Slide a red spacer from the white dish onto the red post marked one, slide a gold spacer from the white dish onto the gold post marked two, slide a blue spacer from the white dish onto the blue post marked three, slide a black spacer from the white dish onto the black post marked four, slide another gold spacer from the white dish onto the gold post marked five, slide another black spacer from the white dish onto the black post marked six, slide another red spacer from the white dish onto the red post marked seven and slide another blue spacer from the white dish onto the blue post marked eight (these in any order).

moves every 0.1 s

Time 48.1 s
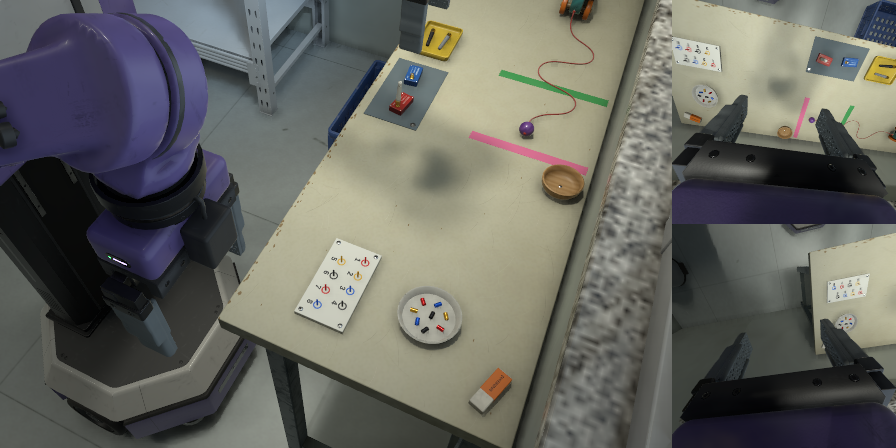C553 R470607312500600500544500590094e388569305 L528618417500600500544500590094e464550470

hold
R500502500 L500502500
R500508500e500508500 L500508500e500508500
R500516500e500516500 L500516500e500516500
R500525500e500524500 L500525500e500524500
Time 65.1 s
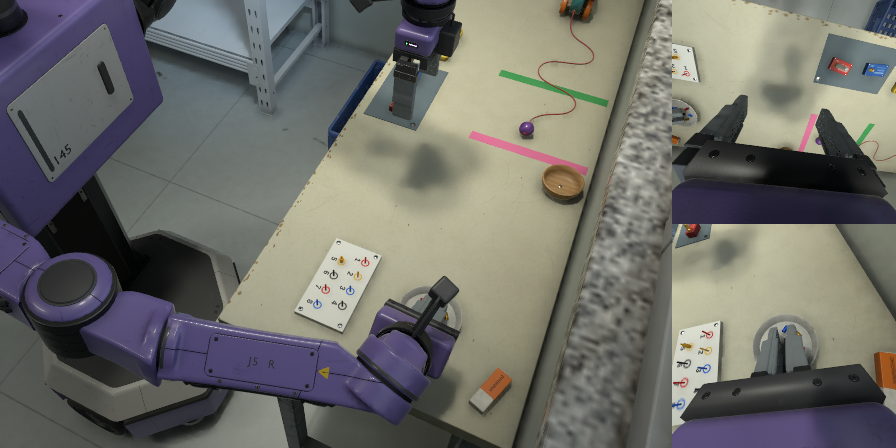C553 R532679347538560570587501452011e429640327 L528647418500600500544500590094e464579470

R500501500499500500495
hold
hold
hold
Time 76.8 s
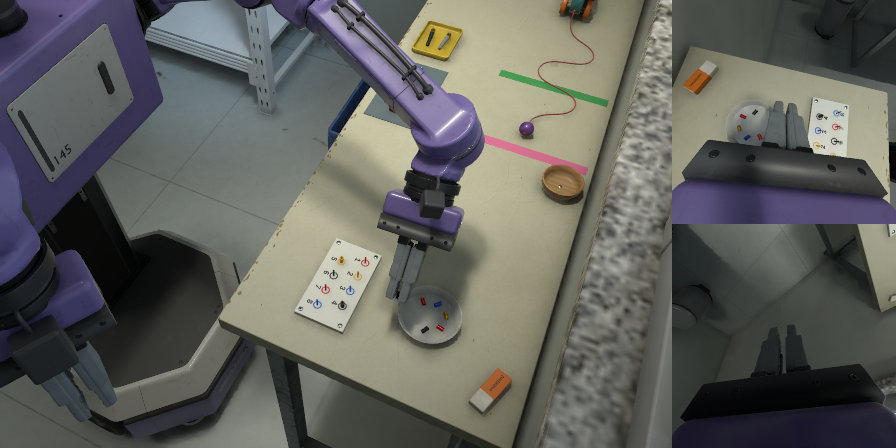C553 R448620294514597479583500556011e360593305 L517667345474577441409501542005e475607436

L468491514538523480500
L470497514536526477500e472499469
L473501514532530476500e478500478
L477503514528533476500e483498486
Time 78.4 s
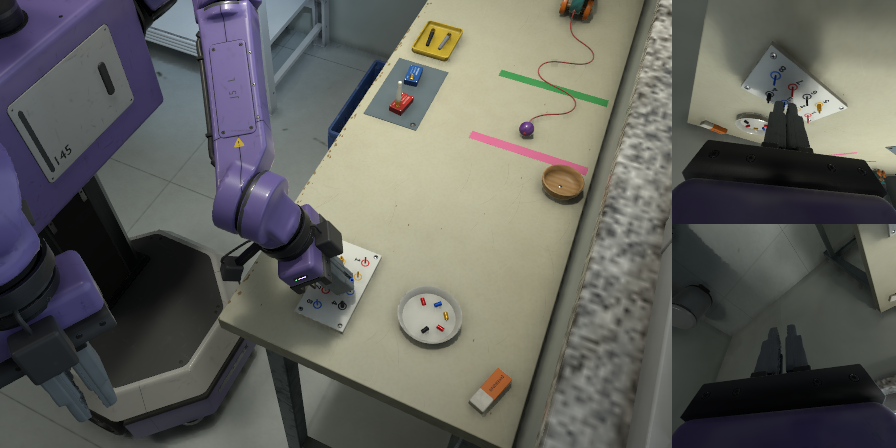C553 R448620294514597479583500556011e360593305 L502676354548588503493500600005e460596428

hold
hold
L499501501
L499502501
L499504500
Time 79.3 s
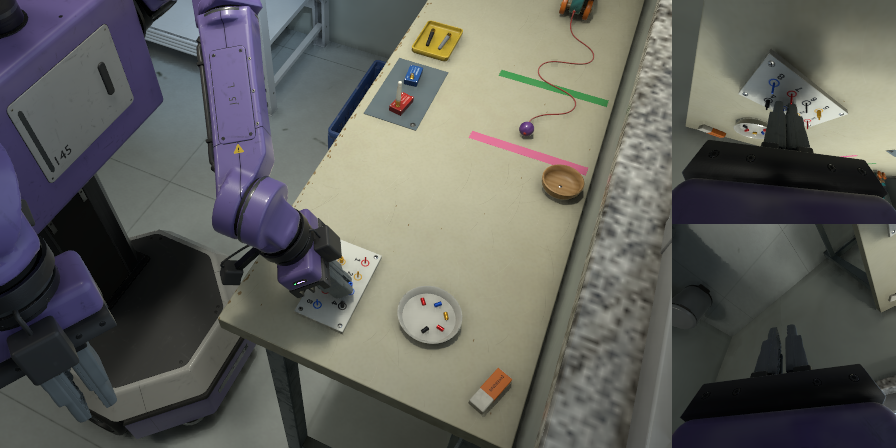C553 R448620294514597479583500556011e360593305 L501679354547588503493500600005e460597428

hold
hold
hold
L500500500500500500515
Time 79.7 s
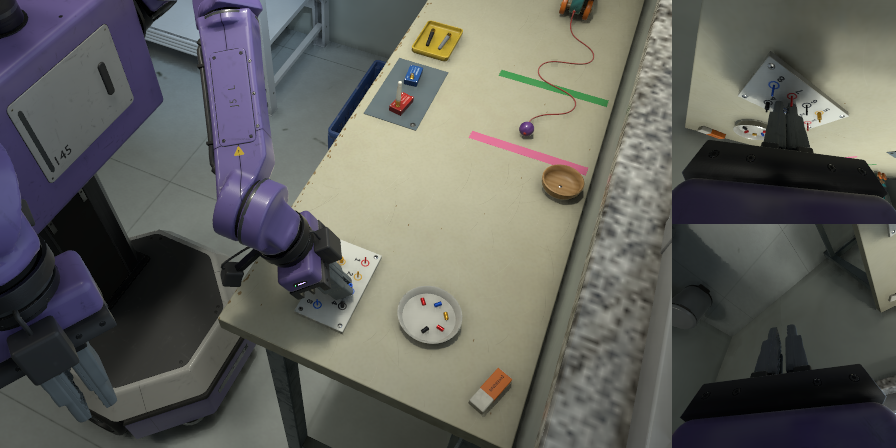C553 R448620294514597479583500556011e360593305 L501679354547588503493500600008e460597428

L500500500500500500506
hold
hold
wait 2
L500497500
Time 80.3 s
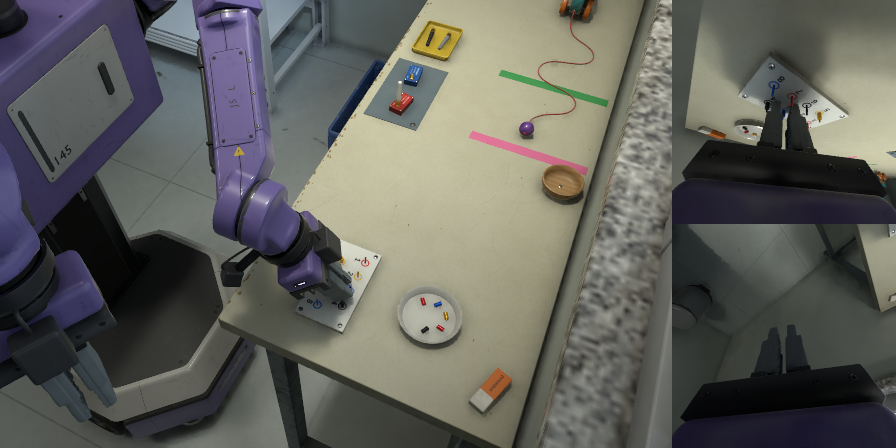C553 R448620294514597479583500556011e360593305 L501679354547588503493500600011e460597428

L500495500
L501490500500499501500
L502487501499497503500
L505484500498491508500
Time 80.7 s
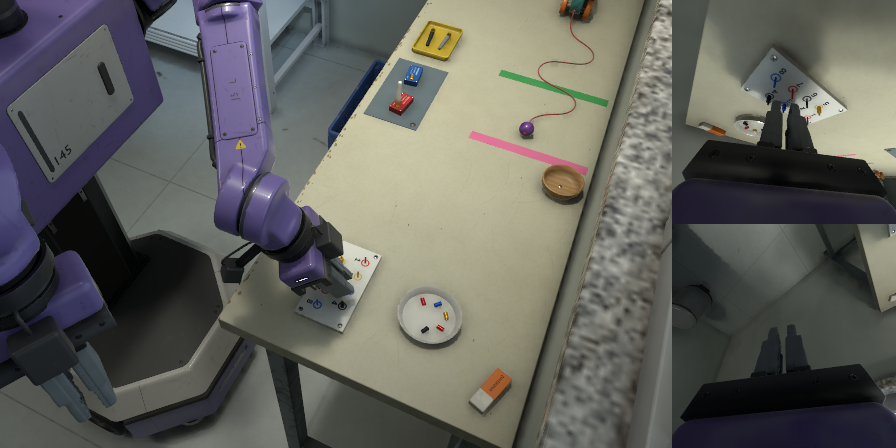C553 R448620294514597479583500556011e360593305 L502676354546589504491500600011e460596428

L509483500497485513500
L514485499495478520500e518523498
L518487499493473526500e522533497
L522491500489470529500e524538497
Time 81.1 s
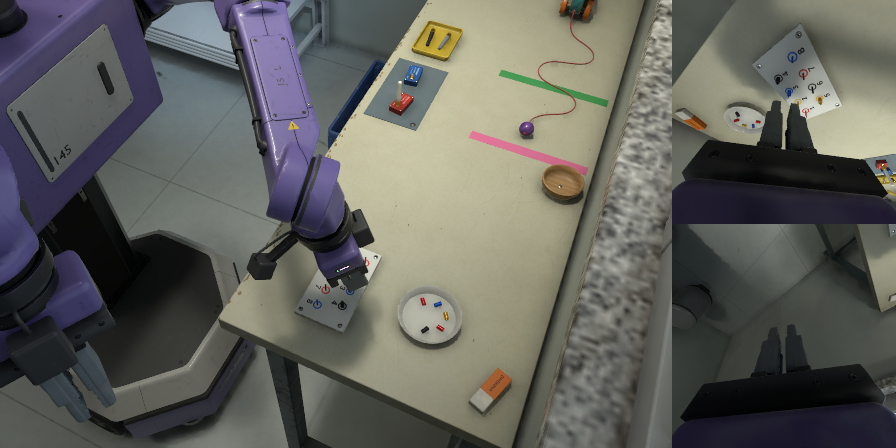C553 R448620294514597479583500556011e360593305 L506671353522597507466501594011e465602428

L524494500486468530500e521540498
L525496500482467528500e522536503
L525496500480466526500e523530511
L526496501477466524500e527517524
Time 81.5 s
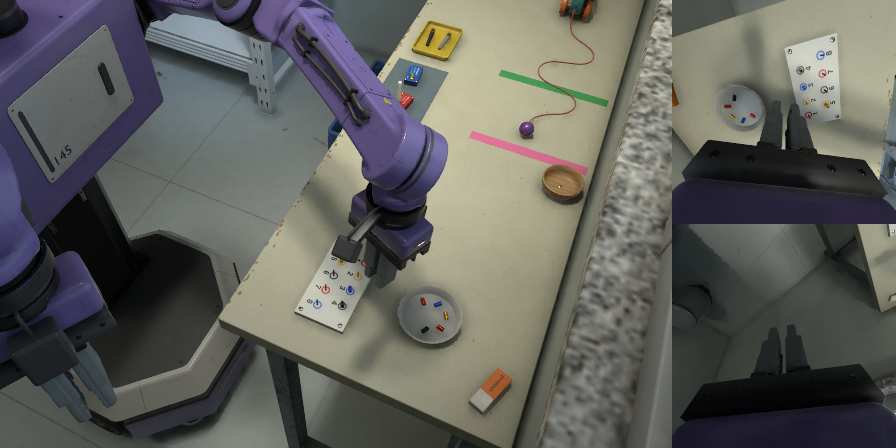C553 R448620294514597479583500556011e360593305 L514669353490599490433501574011e472614428

L527496502475466522500
L527496502472467520500
L527496503471467517500
L527496503469466514500
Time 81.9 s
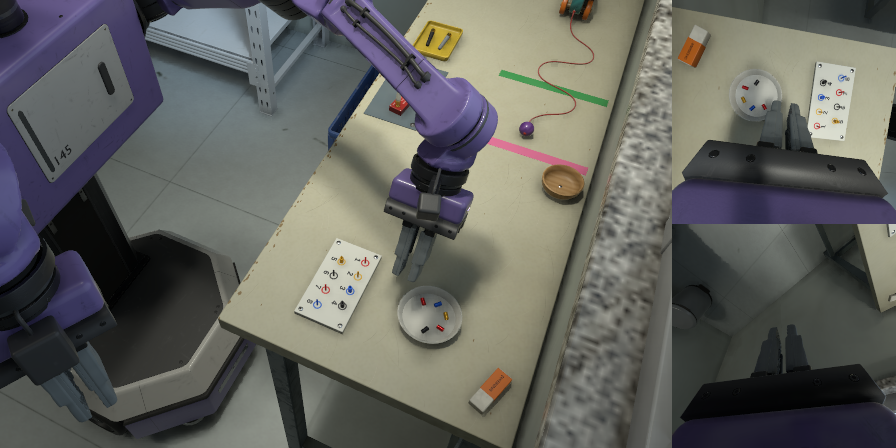C553 R448620294514597479583500556011e360593305 L523668354479586454409501543011e482615442

L527497504468466511500
L525499505468467507500
L523502505469469504500
L519506505474474501500
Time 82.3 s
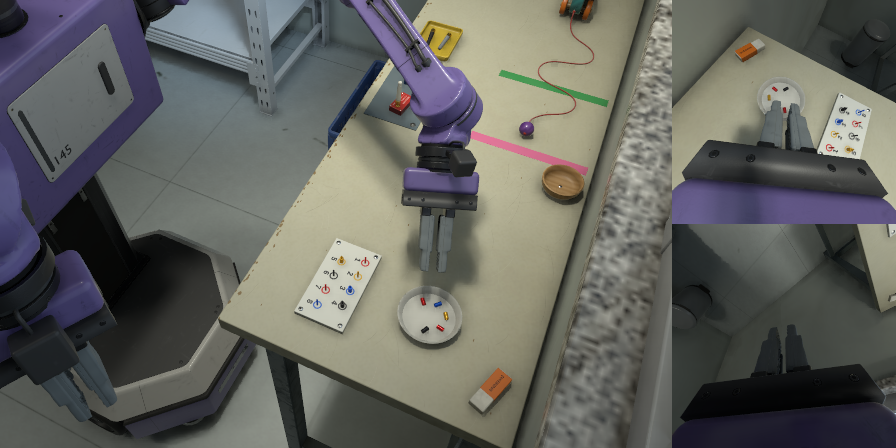C553 R448620294514597479583500556011e360593305 L532668355495563422400500506011e488614463

L514508504479480500500
L508510503487487499500
L504510502
L501509501
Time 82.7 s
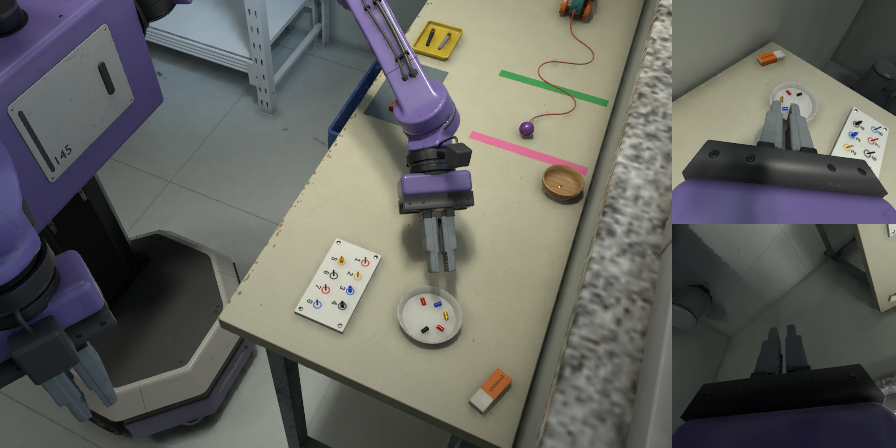C553 R448620294514597479583500556011e360593305 L535671356508550414400500491011e490618472

L500507500
hold
hold
L500501500499500500500
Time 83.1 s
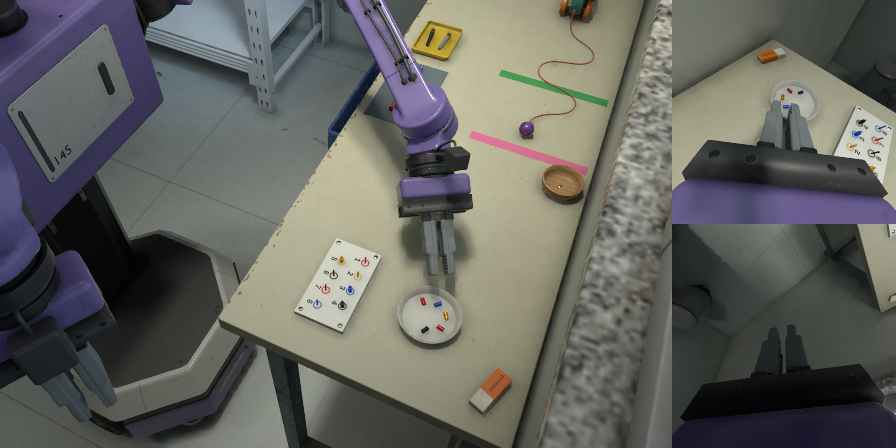C553 R448620294514597479583500556011e360593305 L535673356508550414400500491011e491620473

L500500500
hold
hold
L501500493
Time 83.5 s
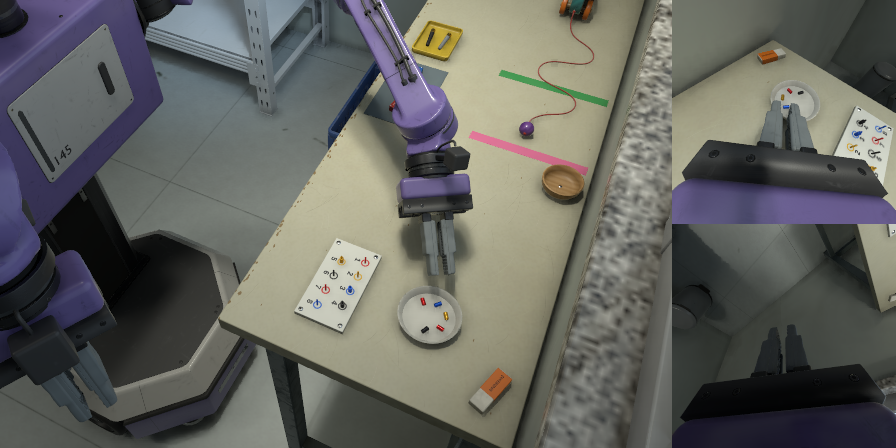C553 R448620294514597479583500556011e360593305 L535673356508550414400500491011e491620473

L502501485
L502502477
L502503474
L502506475
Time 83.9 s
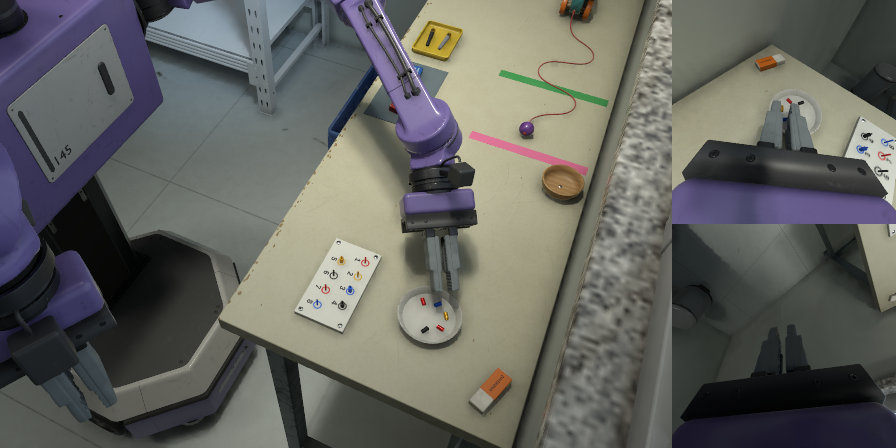C553 R448620294514597479583500556011e360593305 L536674349508550414400500491011e491622467

L502508478
L502511484
L501513490
L501511495
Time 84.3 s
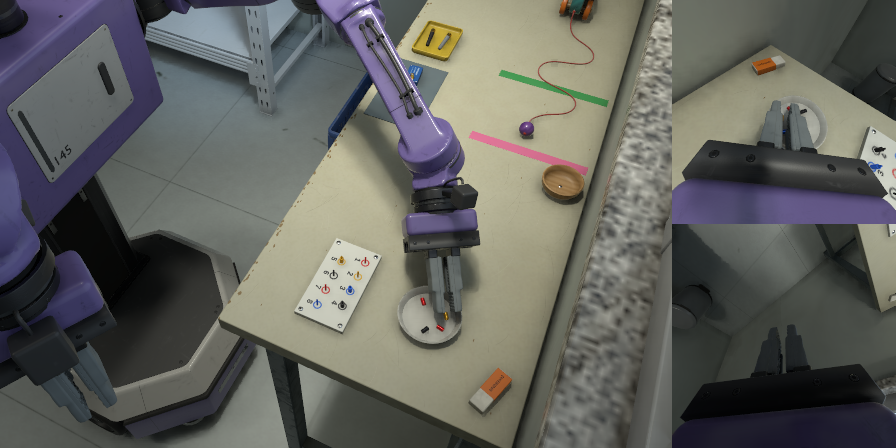C553 R448620294514597479583500556011e360593305 L536677343508550414400500491011e490625460

L500509498
hold
hold
hold
hold
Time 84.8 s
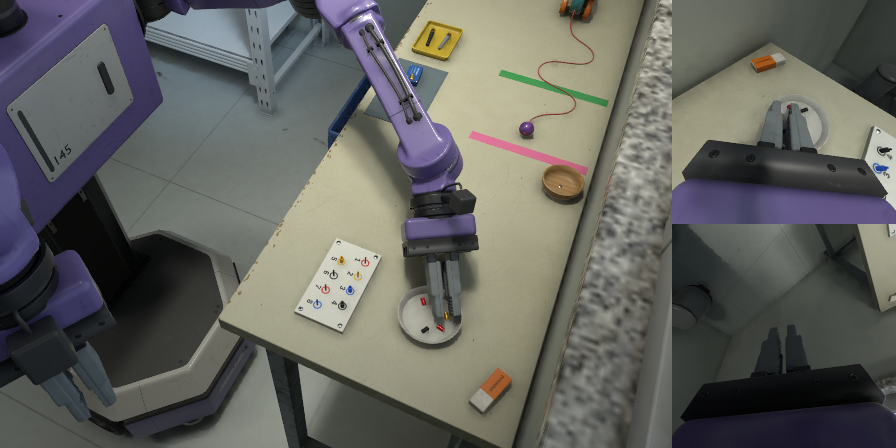C553 R448620294514597479583500556011e360593305 L536679343508549413400500491011e491627459

L501501500500500501495
hold
hold
L500501500
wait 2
L500497500501500500505
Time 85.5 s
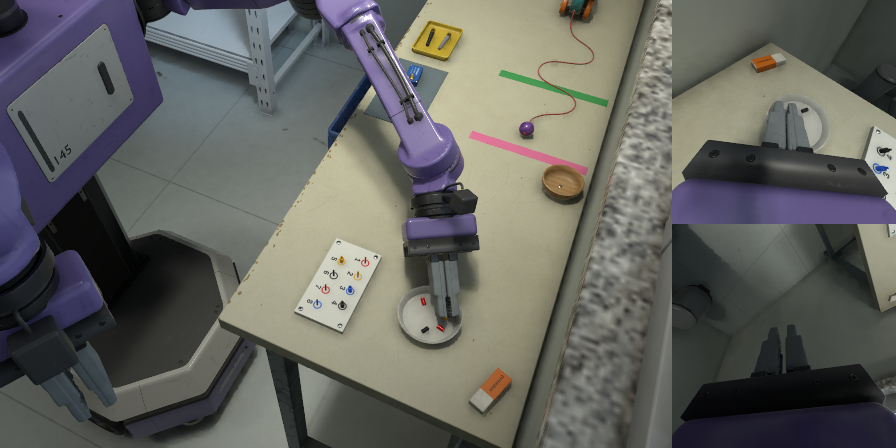C553 R448620294514597479583500556011e360593305 L536679343508549413400500491006e491627459

L499491500502500500500
L495483502505502500500e497483499
L490476503510505500500
L482474507519509501500
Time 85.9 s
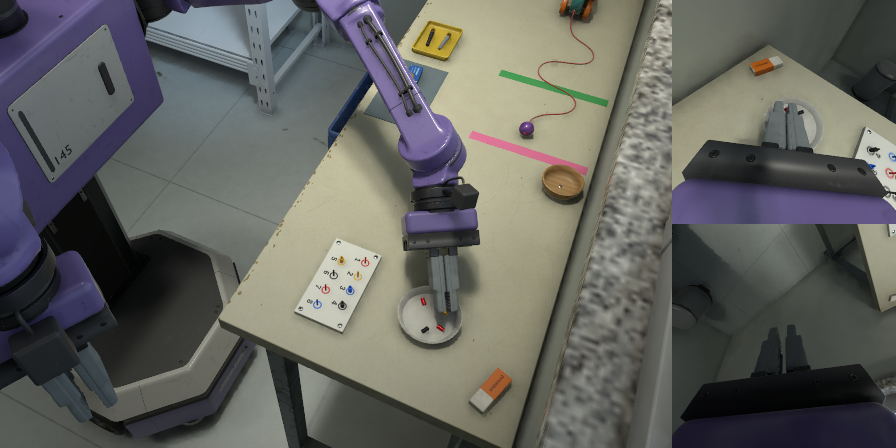C553 R448620294514597479583500556011e360593305 L535675343506553416400500493005e490622459

L476473510527514501500
L470477513535518499500
L467482514539523497500
L466489515540526493500
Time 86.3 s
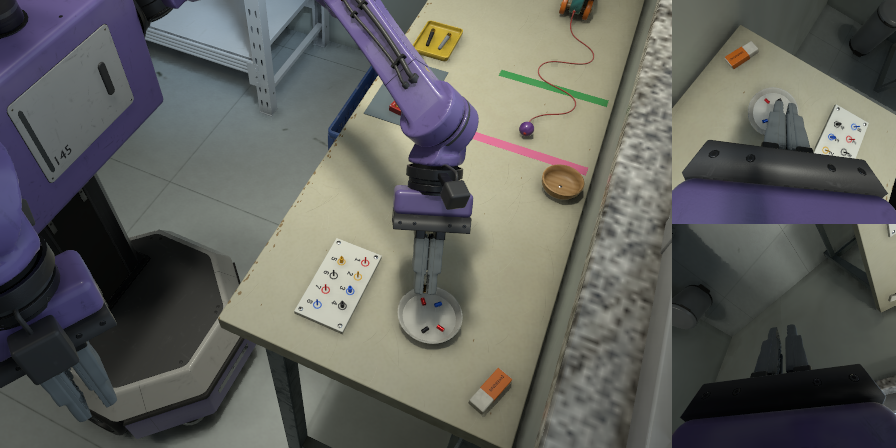C553 R448620294514597479583500556011e360593305 L526667347493578438401500512005e483610449

L467495515539530491500
L468499514535533488500
L470501514531536487500
L472502514526539485500
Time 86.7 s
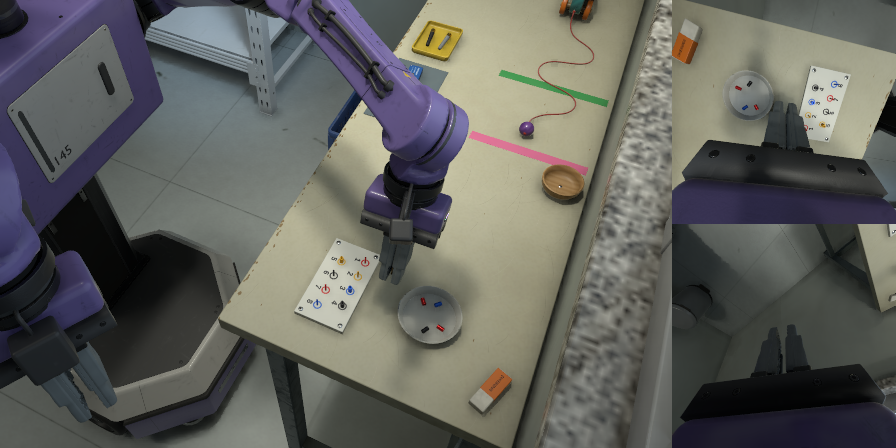C553 R448620294514597479583500556011e360593305 L516666352490597478411501546005e474610433

L475503514522541485500e484492484
L478505513519543483500e487484495
L481507513516543482500
L485509512514542479500
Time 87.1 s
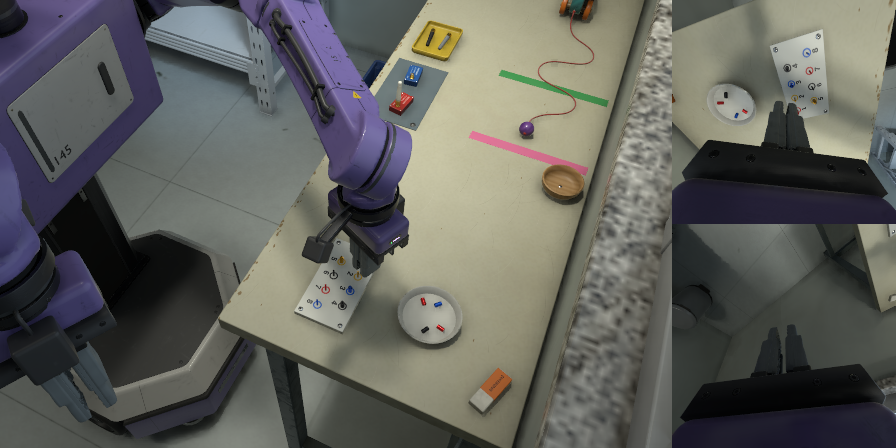C553 R448620294514597479583500556011e360593305 L508667356505600503443501582005e469605430

L488511510512539476500
L492514508510534475500e485472508
L495515507507528476500e485477506
L497515505505520481500e489485503
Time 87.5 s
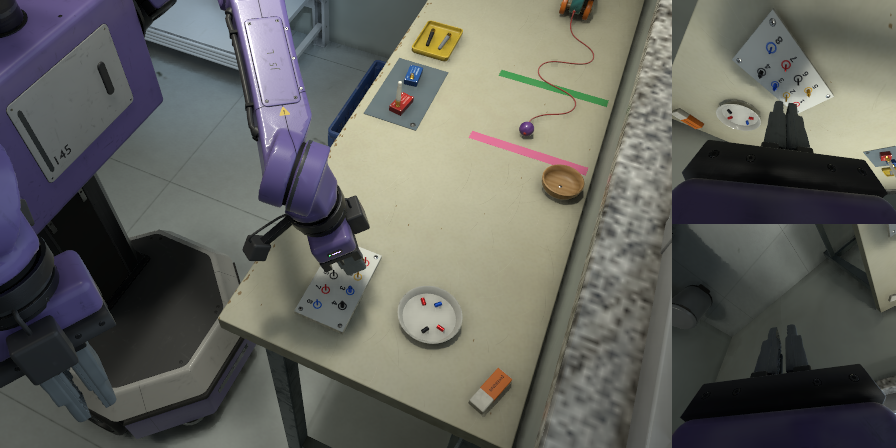C553 R448620294514597479583500556011e360593305 L505672359535594507481500598005e464596433

L499513503502512487500
L499509501501506493500
L500506500
hold
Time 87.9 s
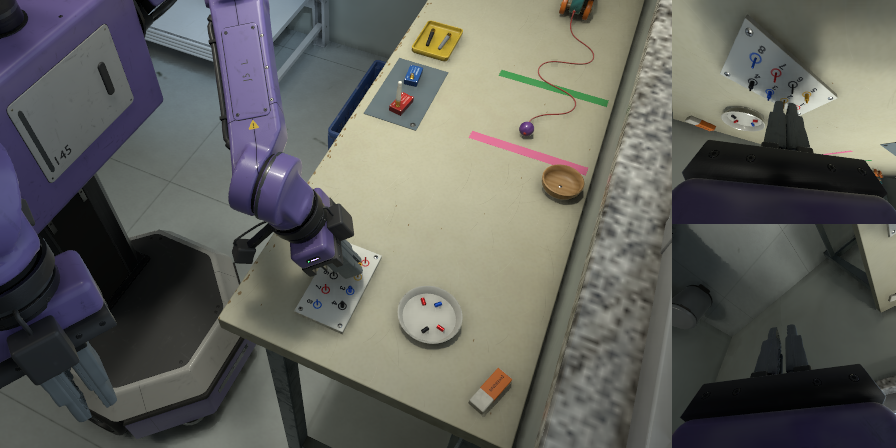C553 R448620294514597479583500556011e360593305 L505675360546589504492500600005e462593433

hold
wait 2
L499501500
L498503500
L498505500
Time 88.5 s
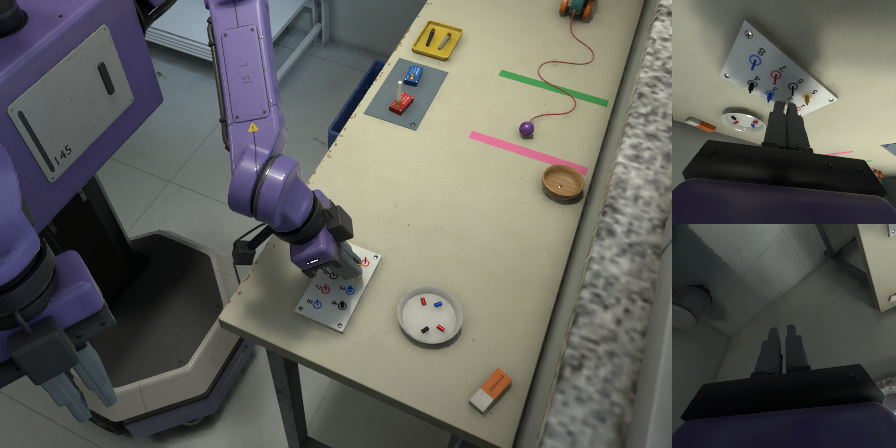C553 R448620294514597479583500556011e360593305 L504676360546589504492500600005e462594433

L499506500
L499507500
L499507500
L499506500
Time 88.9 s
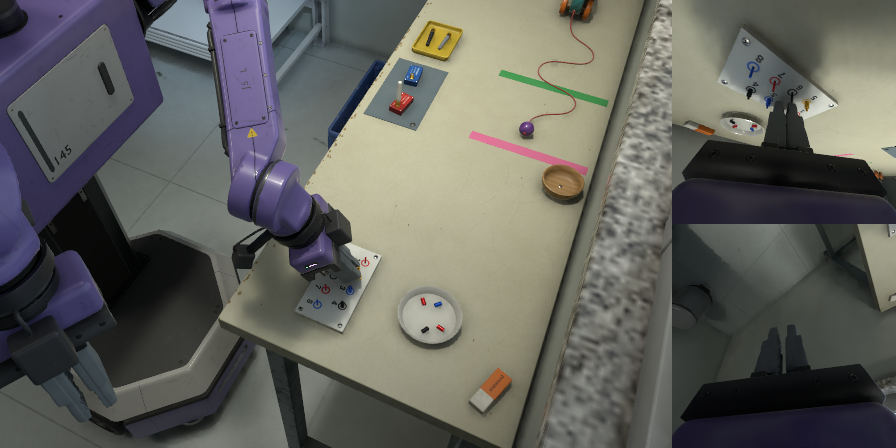C553 R448620294514597479583500556011e360593305 L504678360546589504492500600005e462594432

hold
hold
L500500500
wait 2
L500500500500500500514
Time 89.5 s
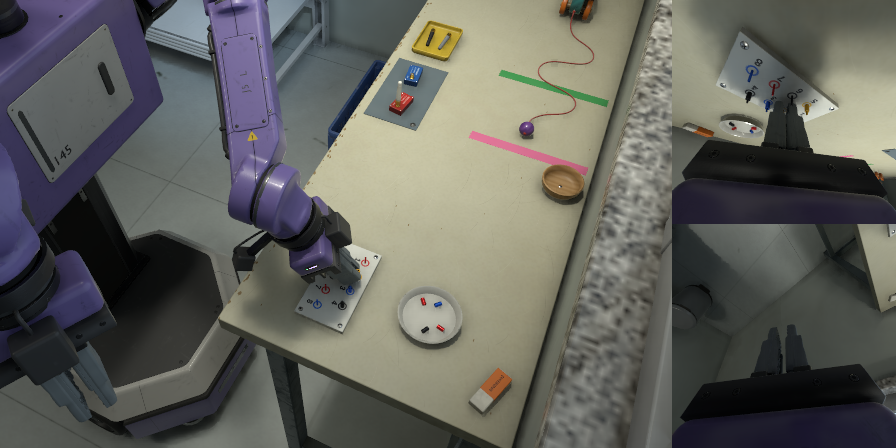C553 R448620294514597479583500556011e360593305 L504679360546589504492500600005e462595432

L500500500500500500506
hold
hold
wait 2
L500497500
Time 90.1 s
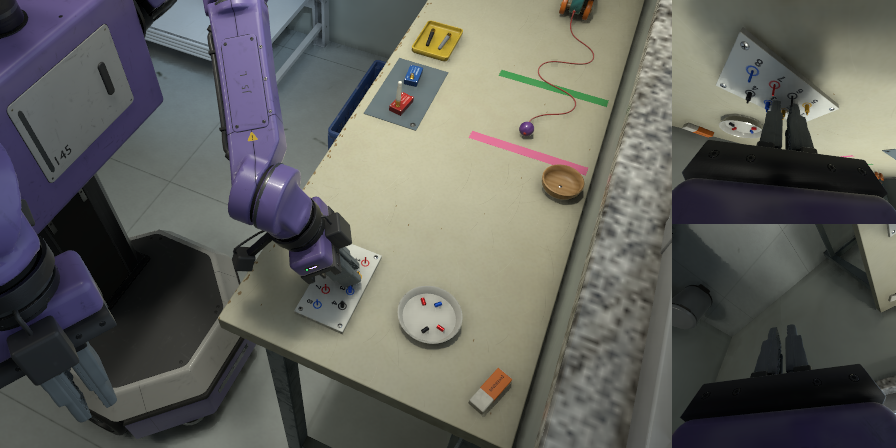C553 R448620294514597479583500556011e360593305 L504679360546589504492500600011e462595432

L500494500
L500490500500499501500
L501487500499497503500
L503484500498491507500
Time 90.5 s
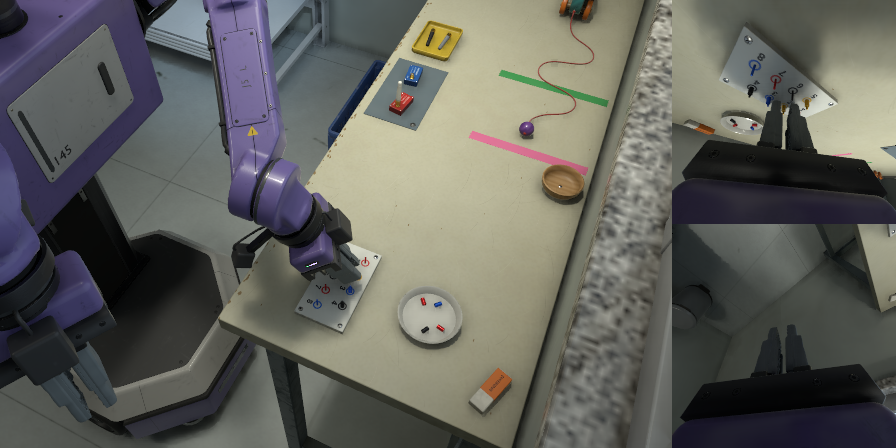C553 R448620294514597479583500556011e360593305 L504676359545589504491500600011e462594432

L506484500498485512500
L510485499495477518500
L513488498493472523500e519527496
L515492498489468526500e523531498
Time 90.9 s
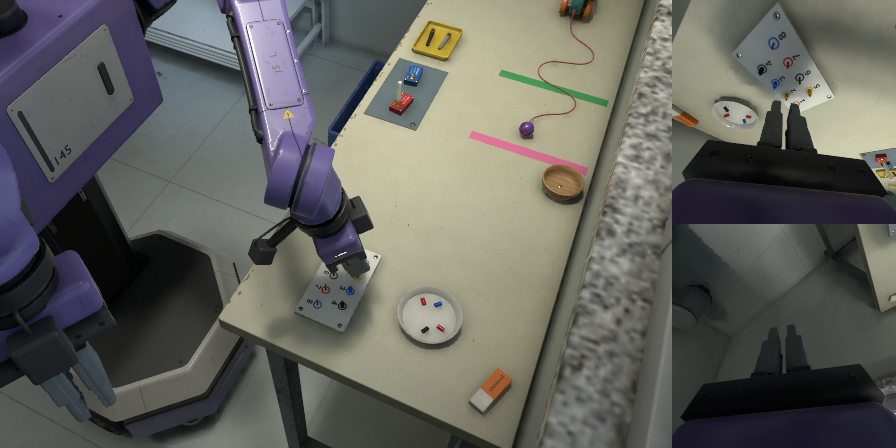C553 R448620294514597479583500556011e360593305 L507671359527596508469501595011e465598432

L516495498487466527500e524533502
L517496498483465525500
L517496498481464524500
L519496499478464521500
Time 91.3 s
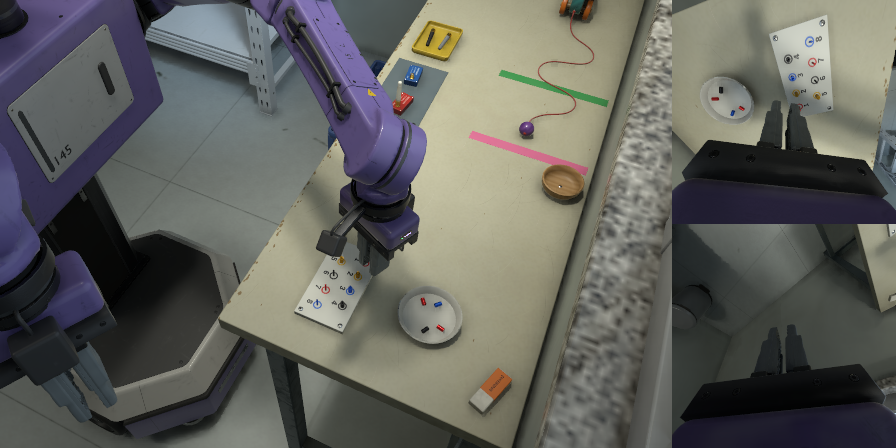C553 R448620294514597479583500556011e360593305 L512670358496600496434501575011e473607433

L519496500476464519500
L519497501474465516500
L519496501473465514500
L519496502471465511500
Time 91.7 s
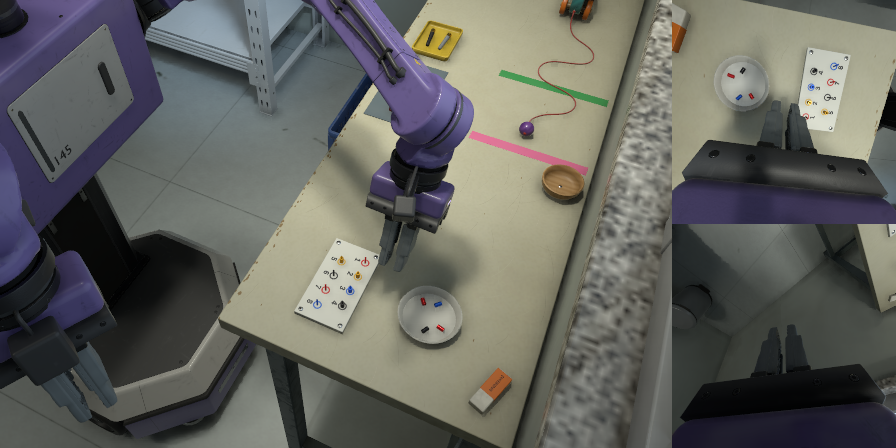C553 R448620294514597479583500556011e360593305 L519669358484592464409501542011e480607447

L519497502471465508500e513492560
L518500504471466505500e510494558
L516502504472468502500
L513506504476473500500
